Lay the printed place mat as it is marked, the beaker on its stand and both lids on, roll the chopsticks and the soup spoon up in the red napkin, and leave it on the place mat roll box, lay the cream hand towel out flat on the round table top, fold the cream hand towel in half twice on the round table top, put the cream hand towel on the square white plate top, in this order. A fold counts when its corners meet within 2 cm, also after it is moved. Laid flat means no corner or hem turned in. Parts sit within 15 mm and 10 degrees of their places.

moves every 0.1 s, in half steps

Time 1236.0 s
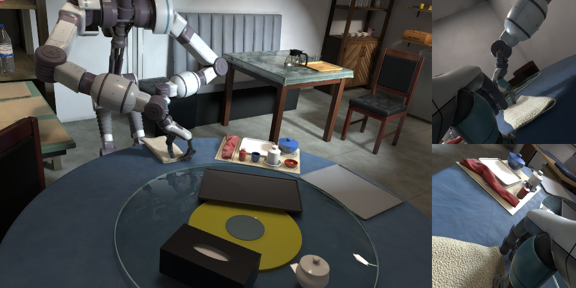C526 R476689614496600500600504508037t522530652i530588654m505587654e344600615 L448682684515573434484568571047t521475653i530408654m506408654e512641823

R501496497t500499501
R501494497
R502492496m500499500
R504488495
R504486495
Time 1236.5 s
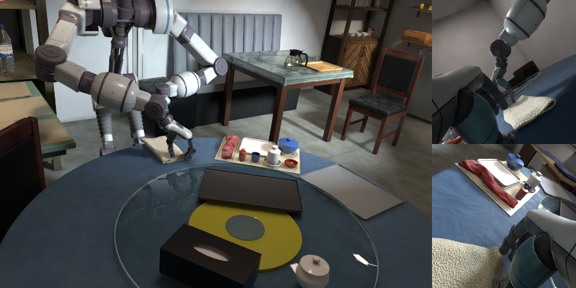C526 R476687613497600500600503508038t522529653i530589654m505586655e344600614 L448682684515573434484568571047t521475653i530408654m506408654e512641823

R506484494
R506484494t500496500i500502501m500505500
R505484492
R502484492
R496484491499500498500t500498500m500502500
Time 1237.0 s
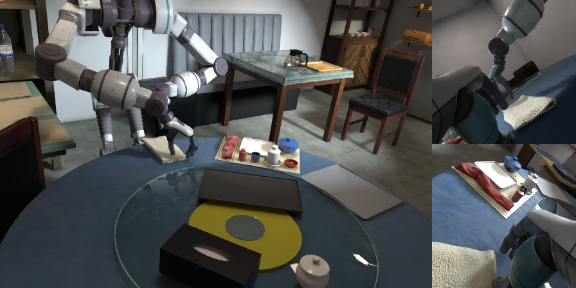C526 R477683611497600500600503508045t522525653i530591655m505591655e344598614 L448682684515573434484568571047t521475653i530408654m506408654e512641823

R485482488t500498500i500502500m500502500
R474484486501498497500t500498500
R466484484502498496500e463490495
R463488484501498494500e457490497
R461488485
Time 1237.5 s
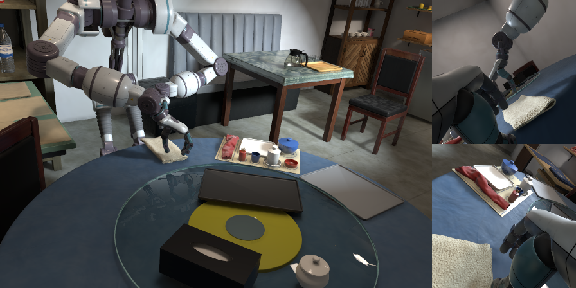C526 R471679608500600500600500509049t521523653i530593655m505593655e337596613 L448682684515573434484568571047t521475653i530408654m506408654e512641823

R461486485501498497500
R461486485502498496500
R460486483501498494500
R462486482
R460488483501498497500
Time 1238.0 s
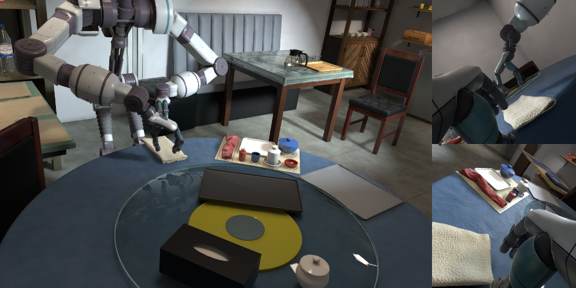C526 R461676603503600500599497510049t521523653i530593655m505593655e325595614 L448682684515573434484568571047t521475653i530408654m506408654e512641823

R461488485501498497500
R461488485502498496500e460492505
R462486482501498494500
R460486483
R461488485501498497500
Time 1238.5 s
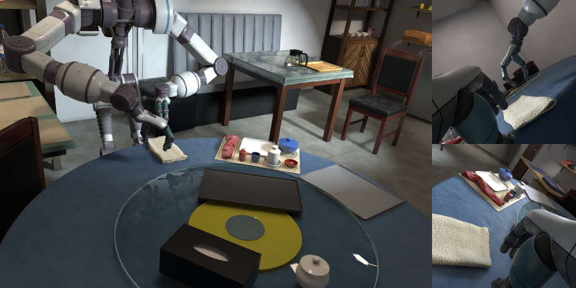C526 R451672599507600501599493512049t521523653i530593655m505593655e315594615 L448682684515573434484568571047t521475653i530408654m506408654e512641823

R461486485502498496500
R461486485502498496500
R460486483501498494500
R463486484e464492507
R460488483501498497500e465490509
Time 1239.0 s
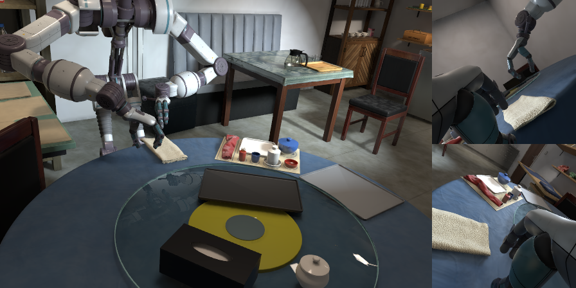C526 R442669595511599502598489514049t521523653i530593655m505593655e305593617 L448682684515573434484568571047t521475653i530408654m506408654e512641823

R463486484501498497500
R462486482501498494500
R464490485
R468490487501500497500
R480490491
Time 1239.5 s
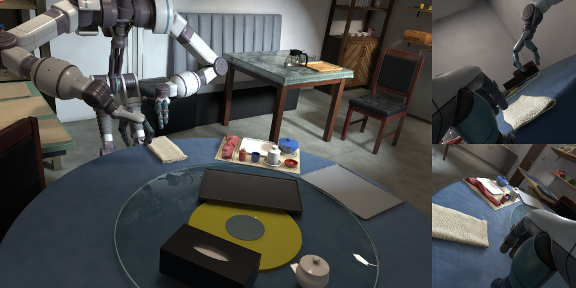C526 R433665591514599502598486515049t521523653i530593655m505593655e296592620 L448682684515573434484568571047t521475653i530408654m506408654e512640823

R488498496
hold
R499500498
hold
hold
L498502497499496498500t500499500i500501500m500501500
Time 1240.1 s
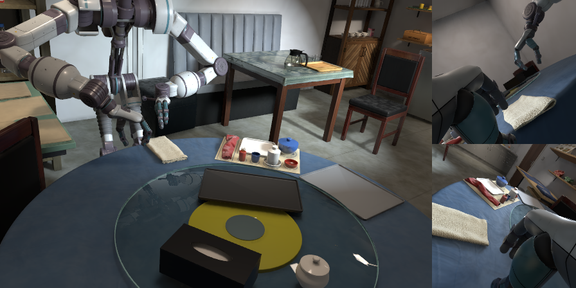C526 R431665591514599502598486515049t521523653i530593655m505593655e295592621 L448682684515573434484568571047t521475653i530408654m506408654e512640823

L496504493496494498500t501497500
L492510488491490497500t501493499i500504500m500502500
L490514485487486494500t500499500i500501500m500501500
L488518482484484494500t500502500
L489516479484482494500
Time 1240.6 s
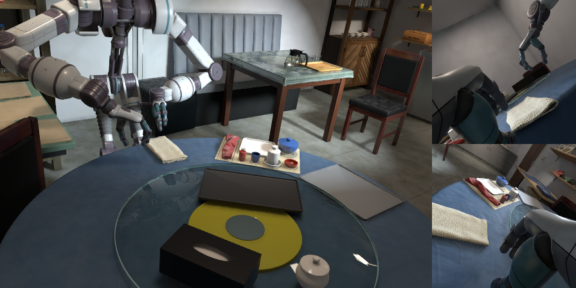C526 R431665591514599502598486515049t521523653i530593655m505593655e295592620 L447684681523568430480574565041t522472653i530411654m506410654e503650822

L489518479484482494500
L487518480483482492500
L487520480483482492500
L486518478484482494500e444548469
L486518478486482493500
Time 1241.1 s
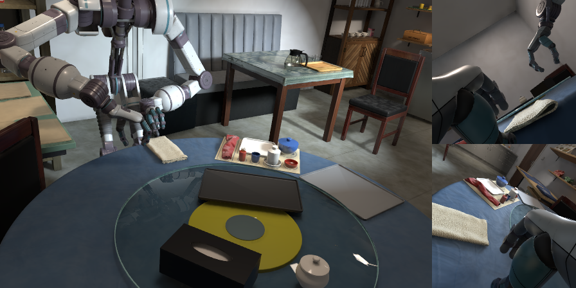C526 R431665591514599502598486515049t521523653i530593655m505593655e295592620 L444689675539554426476584548044t521474653i530410654m506410654e488662816

L489516479486484493500
L494512480490488495500
L499508479493492497500
L502504482
L506504484497498499500
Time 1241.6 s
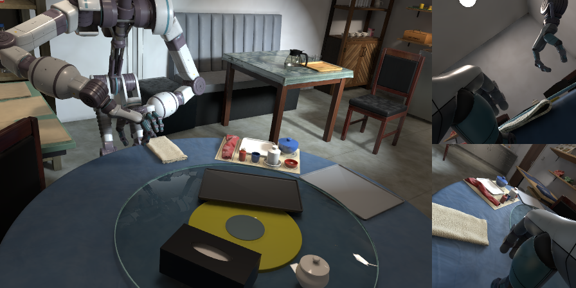C526 R431665591514599502598486515049t521523653i530593655m505593655e295592620 L443691670548546426475589539044t521474653i530410654m506410654e480669810

L508500483
L508500483500500500500
L508500483
L508500483
L508500483
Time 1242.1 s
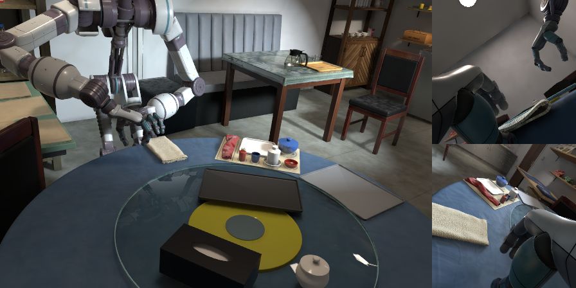C526 R431665591514599502598486515049t521523653i530593655m505593655e295592620 L445691666549545425475589538044t521474653i530410654m506410654e480670807

L508500483
L506502484
L505500485
L502500489
L503500493
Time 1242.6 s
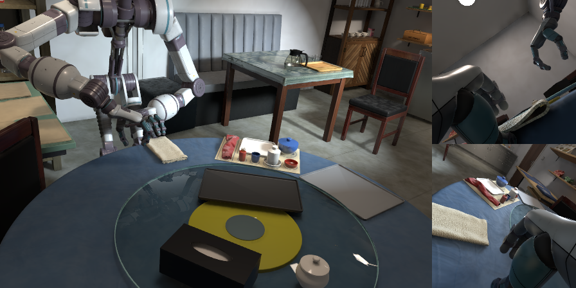C526 R431665591514599502598486515049t521523653i530593655m505593655e295592620 L447691662549545425475589538044t521474653i530410654m506410654e480670805

L502500496
hold
hold
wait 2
L498502501t500496500i500503500m500501500
Lt500499500i500501500
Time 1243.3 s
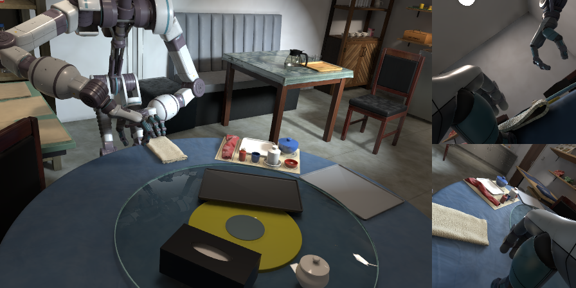C526 R431665591514599502598486515049t521523653i530593655m505593655e295592620 L447692661549545425475589538041t521473653i530411654m506410654e480670805

L499502503t500496500i500504500m500505500
L499502503t500496500i500505500
Lm500505500
L498502501t500496500i500504500m500504500
L498502501t500496500i500504500m500505500
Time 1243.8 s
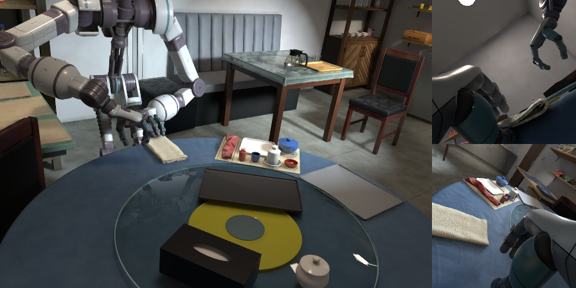C526 R431665591514599502598486515049t521523653i530593655m505593655e295592620 L447692662549545425475589538030t522468653i530417654m506417654e479670805

Li500504500m500504500
L499502503t500496500i500504500m500504500
Lt500496500i500503500m500503500
L498502501t500496500i500504500m500504500
L498502501t500496500i500504500e504498495
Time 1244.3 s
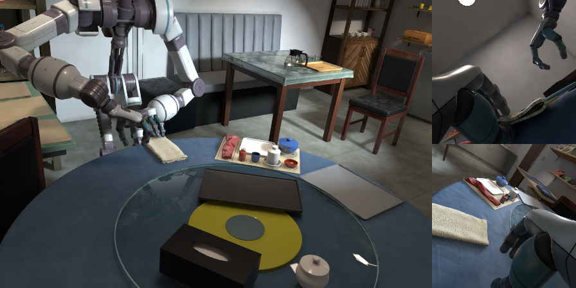C526 R431665591514599502598486515049t521523653i530593655m505593655e295592620 L446692662549545425475589538018t522462653i530423655m506423654e479670805

L498504501t500497499
L499504503t500489497i500507498m500504499
Lt501483495i500511496m500506498
L498502501t501483495i500511496
L498502501m500504498
